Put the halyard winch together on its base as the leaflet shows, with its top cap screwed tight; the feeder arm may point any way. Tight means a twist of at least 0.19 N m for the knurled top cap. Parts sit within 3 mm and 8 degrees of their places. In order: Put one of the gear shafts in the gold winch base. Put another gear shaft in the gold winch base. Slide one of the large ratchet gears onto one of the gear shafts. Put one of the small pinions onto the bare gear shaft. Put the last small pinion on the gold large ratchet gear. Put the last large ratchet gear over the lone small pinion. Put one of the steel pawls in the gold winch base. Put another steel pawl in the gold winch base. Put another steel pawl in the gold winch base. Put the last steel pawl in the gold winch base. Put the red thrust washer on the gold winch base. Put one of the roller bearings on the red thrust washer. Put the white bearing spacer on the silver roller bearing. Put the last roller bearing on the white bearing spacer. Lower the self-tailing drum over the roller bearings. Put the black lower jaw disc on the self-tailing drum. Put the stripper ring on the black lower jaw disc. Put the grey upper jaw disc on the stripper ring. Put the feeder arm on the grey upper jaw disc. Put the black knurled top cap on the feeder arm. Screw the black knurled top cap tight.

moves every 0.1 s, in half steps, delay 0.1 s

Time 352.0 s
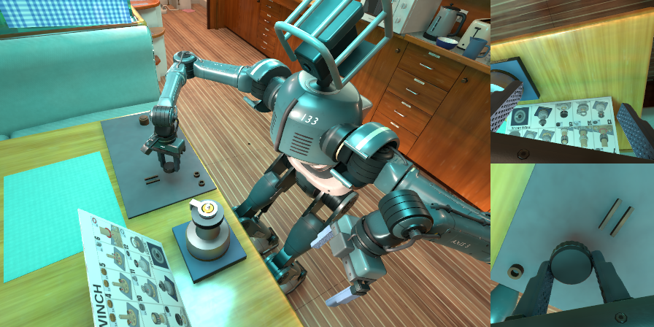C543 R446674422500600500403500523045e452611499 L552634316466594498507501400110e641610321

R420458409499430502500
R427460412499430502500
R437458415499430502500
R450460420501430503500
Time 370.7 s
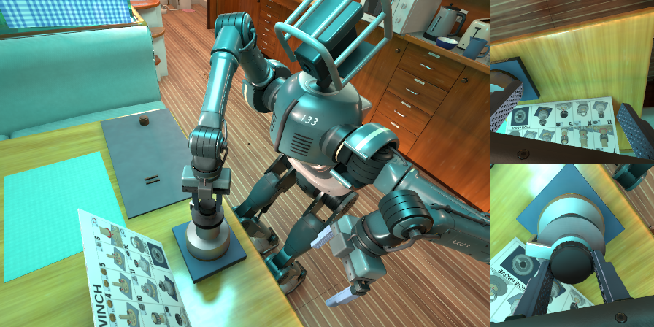C543 R489647361501600500600499500045e498556427 L552634316466594498507501400110e640610320

R500500500500500500500
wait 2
L500500500
hold
R500500500500500500514
R500500500500500500510
hold
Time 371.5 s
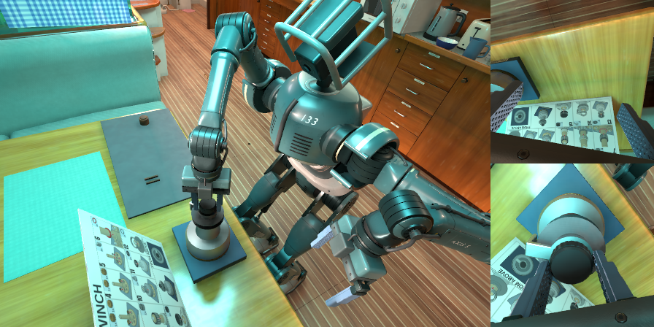C543 R489647361501600500600499499053e498556427 L552634316466594498507501400110e640610320

hold
R500500500499492502500
R499498497499478502500
R499496497499452502500
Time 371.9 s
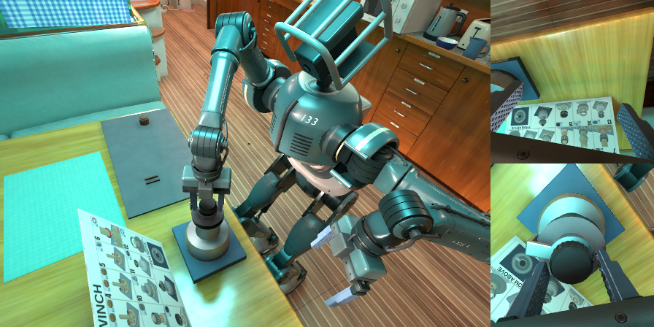C543 R489647361500600500600500504055e498556427 L552634316466594498507501400110e640610320

R502500501502420501500e452516513
R504502502502398501500
R502500501499390502500
R503500504501388503500
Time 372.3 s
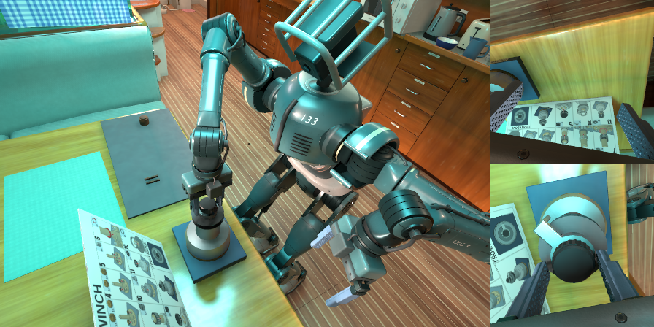C543 R489647361500600500579500562055e490559430 L552634316466594498507501400110e640610321

R503502504501388503500
R501502503502390501500
R498500504500390500500
R498500504500390500500
